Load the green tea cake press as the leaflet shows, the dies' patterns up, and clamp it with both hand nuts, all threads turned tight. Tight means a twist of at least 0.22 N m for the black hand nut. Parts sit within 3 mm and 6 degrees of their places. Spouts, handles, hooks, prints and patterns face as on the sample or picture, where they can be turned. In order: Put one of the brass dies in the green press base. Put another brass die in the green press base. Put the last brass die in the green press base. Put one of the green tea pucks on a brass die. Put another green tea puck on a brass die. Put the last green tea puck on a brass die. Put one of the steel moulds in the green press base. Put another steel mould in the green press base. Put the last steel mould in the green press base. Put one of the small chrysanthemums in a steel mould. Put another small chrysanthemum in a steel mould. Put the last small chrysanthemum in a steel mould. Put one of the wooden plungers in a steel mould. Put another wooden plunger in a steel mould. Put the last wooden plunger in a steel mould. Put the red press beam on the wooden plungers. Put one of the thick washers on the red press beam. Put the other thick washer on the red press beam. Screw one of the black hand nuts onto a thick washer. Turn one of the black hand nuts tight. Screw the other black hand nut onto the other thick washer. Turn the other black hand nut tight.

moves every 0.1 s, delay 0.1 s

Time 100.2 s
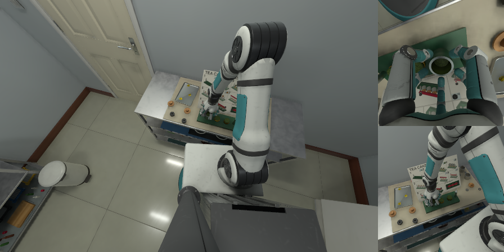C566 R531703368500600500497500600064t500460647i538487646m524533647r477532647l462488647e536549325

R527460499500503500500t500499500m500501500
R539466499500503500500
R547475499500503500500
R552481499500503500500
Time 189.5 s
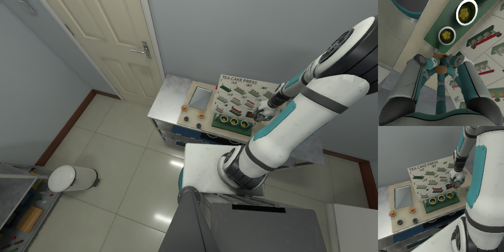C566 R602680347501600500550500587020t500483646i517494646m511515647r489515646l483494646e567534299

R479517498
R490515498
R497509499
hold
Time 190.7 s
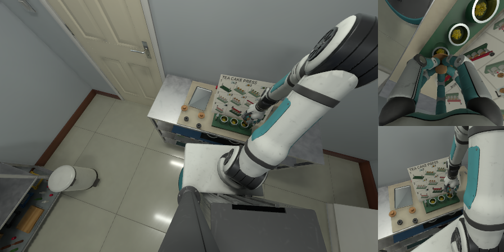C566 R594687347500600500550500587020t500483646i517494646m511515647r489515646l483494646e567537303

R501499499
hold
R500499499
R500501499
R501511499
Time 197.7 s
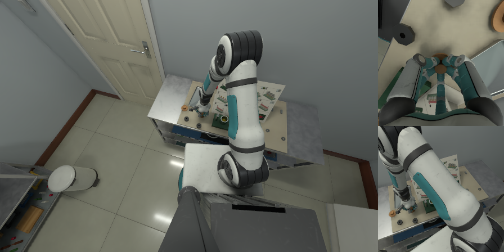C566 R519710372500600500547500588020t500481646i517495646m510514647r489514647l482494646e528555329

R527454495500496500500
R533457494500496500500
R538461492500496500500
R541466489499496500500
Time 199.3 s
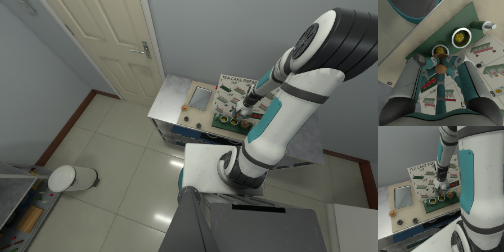C566 R577687352500600500528500596020t500481646i517494646m510514647r490514647l482494646e559536306

hold
hold
hold
R500511499
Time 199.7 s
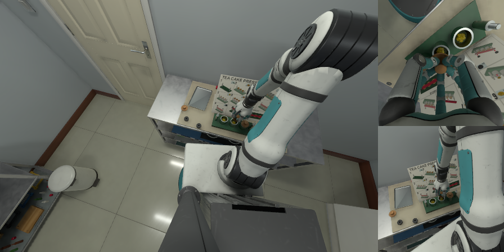C566 R577688352500600500528500596020t500481646i517495646m510514647r489514647l482494646e559536306

R500522498
R500526499
R500523499
R500517499
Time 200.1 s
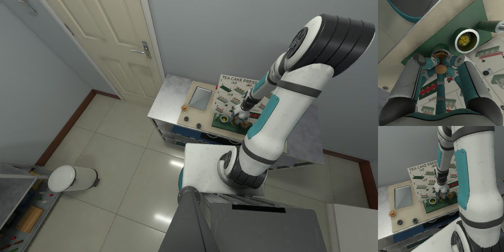C566 R577698352500600500528500596020t500481646i517495646m510514647r489514647l482494646e562542314

R500511499
R500505499
hold
hold
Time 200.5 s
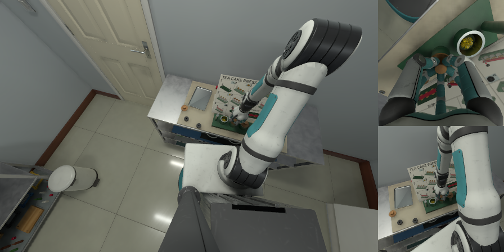C566 R577701352500600500528500596020t500481646i517495646m510514647r489514647l482494646e563544316

R500499499500499500500t500510495i487504493m492488493r508488493l513505492
Rt500503498i495501498m497496498r503496498l505502498
Rt500499500i501500500m501500500r499500500l499500500
hold
Rm500501500r500501500
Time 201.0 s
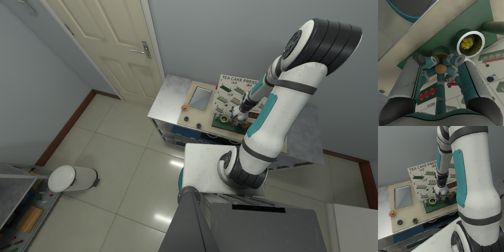C566 R577701352500600500528500596023t500479647i519494647m511515647r488515647l480494647e563544316

Rt500499499i501500499m500501499r500501499l499500499
Rt500497499i503499499m501502499r499502499l497499499
R501497499500501500500t500495499i504498499m503504499r497503499l496499499
R501486499t500497500i503499500m502503500l497499500
R498474500i502499501m503504500r498503500l498499501
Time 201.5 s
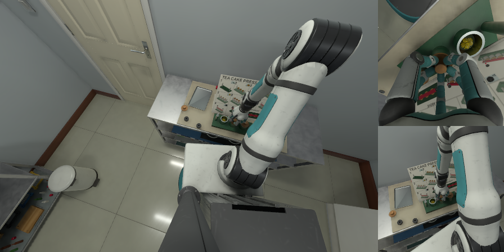C566 R577701352500600500528500596028t500477646i521493646m512517646r487517646l478493646e563544316

R487466504t500499501i502499501r498503500l498499501
R475465510
R464472515
R457481518i501500500
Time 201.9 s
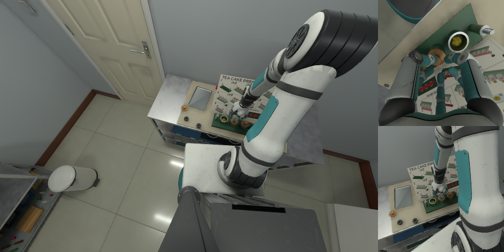C566 R570686356500600500528500596035t500474646i524492647m515521646r485520646l476492646e554535307

R454488519
R453493519
R453499520
R453503519
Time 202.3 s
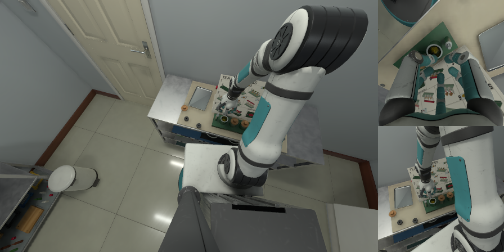C566 R552682363501600500529500596036t500474647i524492647m515521646r484521646l475492647e547535307

R453505519
R453507519
R453508519
R453509518
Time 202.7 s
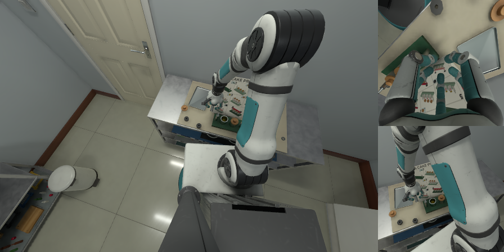C566 R529685373501600499529500596036t500474647i524492647m515521646r484521646l475492647e535540315

R454510518
R454510518
R454511517
R454512517
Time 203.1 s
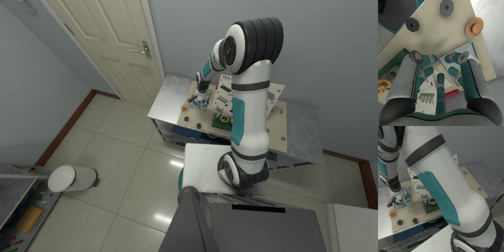C566 R509690381501600499528500596036t500474647i524492647m515521646r484521646l475492647e524547321

R456514517
R459517516
R466520512
R475522509
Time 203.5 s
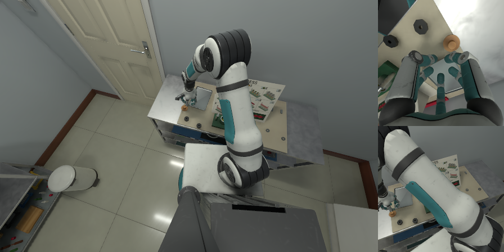C566 R492696387501600499529501596036t500474647i524492647m515521646r484521646l475492647e517555326

R486519505
R494515502
R499508500501500501500
hold
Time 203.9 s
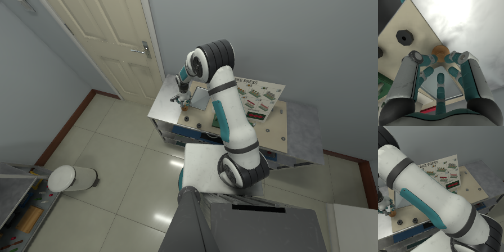C566 R484704390501600499528501596036t500474647i524492647m515521646r484521646l475492647e512563330

hold
R501499499
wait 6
R502499499
hold
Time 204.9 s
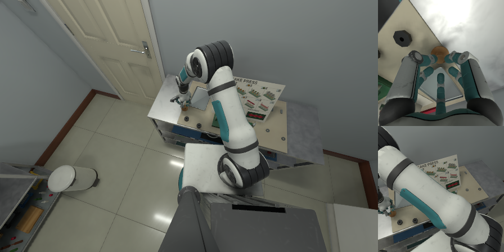C566 R484705390500600500528500596036t500474647i524492647m515521646r484521646l475492647e512564331

hold
hold
R501507498
R502516497
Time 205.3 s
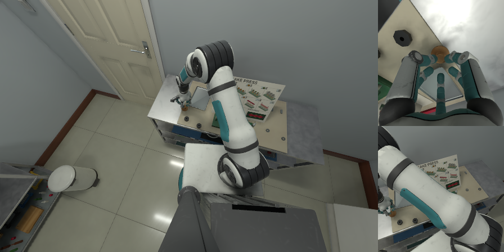C566 R484706390500600500528500596036t500474647i524492647m515521646r484521646l475492647e511565331

R502520497
R501519498t500502500i498500500m499499500r501499500l502501500
R501515498t500505500i495501500m497496500r503497500l505502500
R501510499t500505500
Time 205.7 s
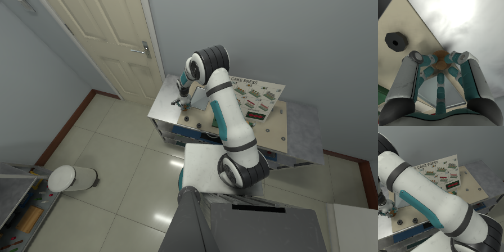C566 R485714389500600500528500596035t500475647i524492647m515521646r485521646l476492647e510569333

R501504500501499500500t500505500i495502500m497496500r503497500l505501500
R501501499t500505500i495502500m497496500r503496500l505501500
Rt500505500i495502500m497496500l505501500
Rt500501500i497501500m500499500r503496500l503501500
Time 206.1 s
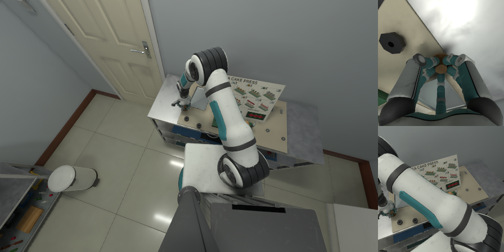C566 R485716389500600500528500596023t500482647i518494648m512517648r488517647l482494648e510571334

Rt500503498i495502497m497495497r502496498l505502497
Rt500508495i488504493m493489493r506491494l512504493
Rt500513493i482506489m489484489r510486490l517506489
R500499499500501500500t500513493i482506489m489484489r511486490l518506489
hold
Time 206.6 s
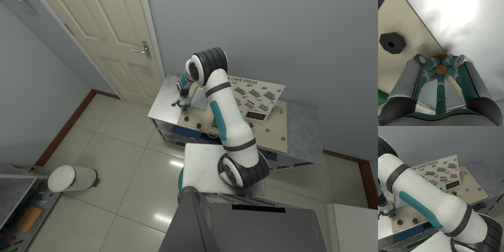C566 R485716389500600500528500596021t500483646i517494646m511516646r489515646l483494646e510571334

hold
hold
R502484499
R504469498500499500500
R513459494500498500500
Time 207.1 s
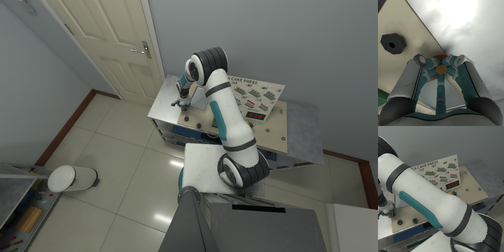C566 R485712389500600500528500596021t500483646i517494646m511516646r489515646l483495646e511566332

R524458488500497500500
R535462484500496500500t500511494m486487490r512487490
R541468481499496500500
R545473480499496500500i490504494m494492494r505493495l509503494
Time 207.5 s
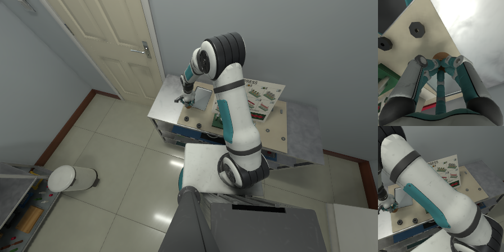C566 R494697385500600501524499597005t500490643i509497642m507508642r494509642l491497642e518555326

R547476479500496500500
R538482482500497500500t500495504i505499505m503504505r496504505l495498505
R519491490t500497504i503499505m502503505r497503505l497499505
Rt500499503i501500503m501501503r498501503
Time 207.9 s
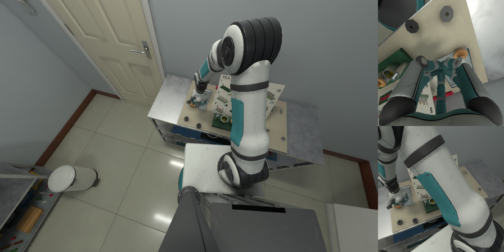C566 R512688377499600501519500598007t500489644i510497643m507509643r493510643l490497643e528543318

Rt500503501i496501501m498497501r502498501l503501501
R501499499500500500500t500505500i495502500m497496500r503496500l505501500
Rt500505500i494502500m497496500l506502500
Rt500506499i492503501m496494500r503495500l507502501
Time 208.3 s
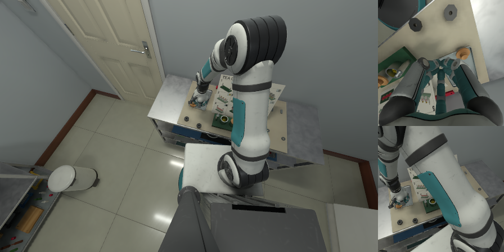C566 R513687377499600500519500598008t500488647i511497648m507510648r493510647l489497648e529543317

R499500505499500501500t500497499i501500499m501502499r499501499l497499499
R496502515495500502500t500494499i507498497m504504498r497504499l493497498
R494506525492500502500t500491499i511496497m506507498r495507499l490496497
R492511531491500503500t500489499i513496498m507509499r494509499l488496499
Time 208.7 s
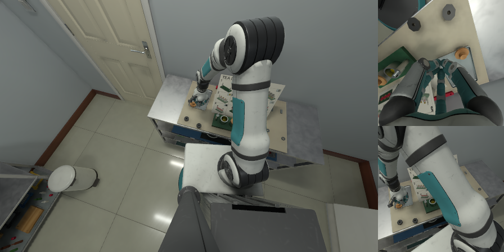C566 R512688381498600495519505598013t500485647i512496648m508511647r491512647l487496647e528548323

R491515530491500504500t500489500i513496500m507510500r493510500l488496500
R491517527492500504500
R492517523493500503500t500496500i505498500
R493517519494500503500
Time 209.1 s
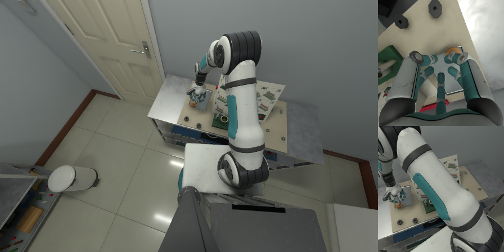C566 R507695393493598482518519597037t500473647i525492647m515521646r485522647l475492647e527563335

R494516515495500503500m501501500
R496513511496500502500
R497510508497500501500
R498508506498500501500
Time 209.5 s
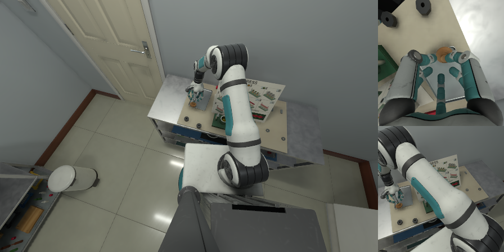C566 R505701399490596474517527595040t500473647i526491647m516522647r484523647l474491647e526574341

R499505503499500501500
R500502501
hold
hold
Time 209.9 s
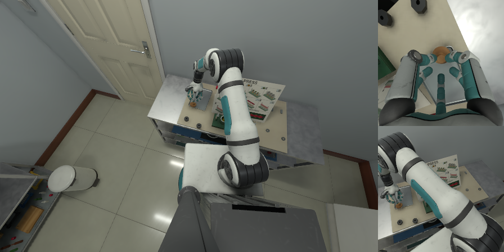C566 R504704401490596473517529594040t500472647i526491647m516523647r484523647l474491647e526577342

hold
R499508497
R497517495
R497520494501500499500
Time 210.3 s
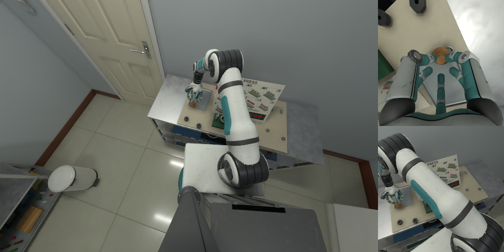C566 R503706400489596473517529594040t500472647i526491647m516523647r484523647l474491647e526577342

R498517494t500502500i498501500m499499500r501498500l502501500
R499513495t500505500i495502500m497496500r503495500l505502500
R500509496t500505500l505502500
Rt500505500i495502500m497496500r503495500l505502500
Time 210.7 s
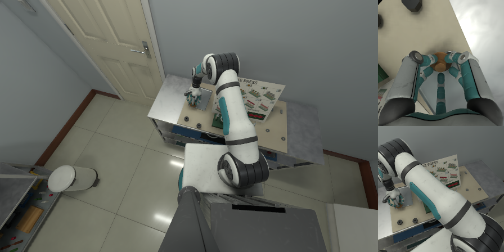C566 R502714399490596474517528594034t500476647i524492647m515521647r485520647l476492647e524581344

R501500499500499501500t500505500i494502500m497496500r503495500l506502500
Rt500505500i494502500m497496500r503495500l506502500
R501499499500501500500t500505500i494502500m497496500r504495500l506502500
R500498499500500500500t500501499i499500499m497496499r501499499l502500499
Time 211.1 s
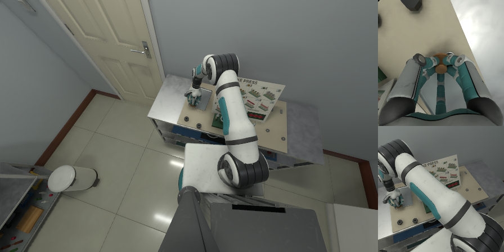C566 R502714398490596473517528595024t500481647i519494648m512517647r488516648l481494648e524582344

Rt500504498i494502497m497496498r504495497l506502497
R501499499500500500500t500509495i487504492m493490493r508489492l513504492
R501499499t500513493i481506489m490486490r512484489l519506489
R501499499500501500500t500514492i480506488m489485489l519506488
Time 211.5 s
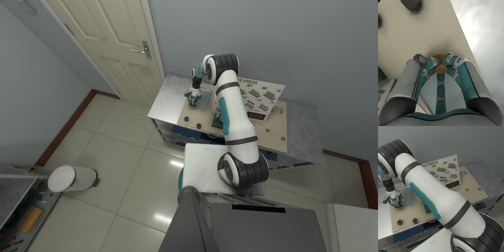C566 R502714398490596473517528594021t500482647i518494647m511515647r489515647l483494647e524582344

Rt500513493i481506489
Rl518506489
hold
R501498499501500500500
R501495499503500499500
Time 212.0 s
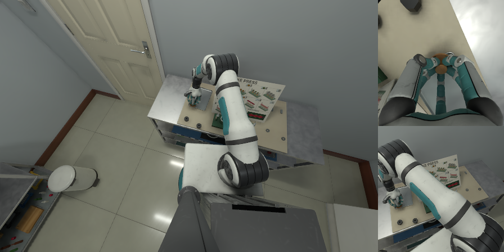C566 R502714398490596474517528594020t500482646i517494647m511515646r489515647l483495646e524582344

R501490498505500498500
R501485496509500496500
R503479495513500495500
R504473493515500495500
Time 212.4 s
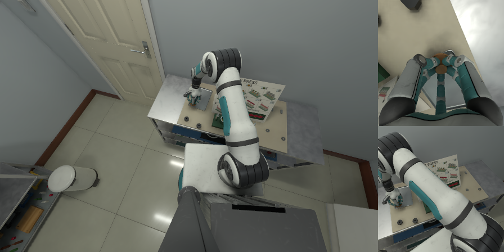C566 R502710398494598483519517597020t500482646i517494647m511515646r489515647l483495646e523576341

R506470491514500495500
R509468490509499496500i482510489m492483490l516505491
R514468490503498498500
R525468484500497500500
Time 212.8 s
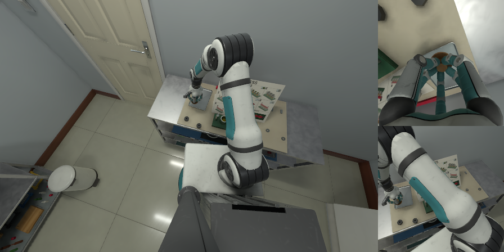C566 R507695395500600500518500598005t500489643i509497643m506509642r494508643l491497643e524556330

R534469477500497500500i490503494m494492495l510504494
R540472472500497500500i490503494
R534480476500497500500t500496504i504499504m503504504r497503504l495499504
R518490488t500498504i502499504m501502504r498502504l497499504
